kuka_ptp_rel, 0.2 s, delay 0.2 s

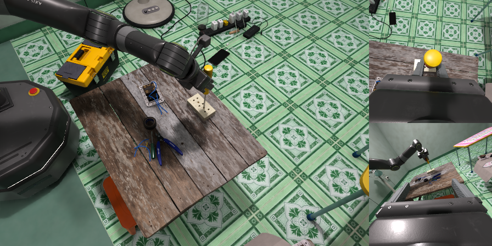R joints 45 0 50 90 -85 114, 617 50 558, -9 99 -7, 94 6 -34, 110. L joints 27 52 67 12 -93 75, 513 696 513, -1 59 -80, 100 1 0, 27. Torso joints 311. Camera 880 339 1080, -43 31 -85, 59 81 0

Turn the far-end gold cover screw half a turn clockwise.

R: PTP_REL {A1 0.03, A2 -0.01, A3 -0.05, A4 -0.02, A5 0.01, A6 -0.01}
L: PTP_REL {A1 -0.37, A2 -0.02, A3 0.44, A4 0.15, A5 0.47, A6 -0.52}
L: GRIP(0.0)
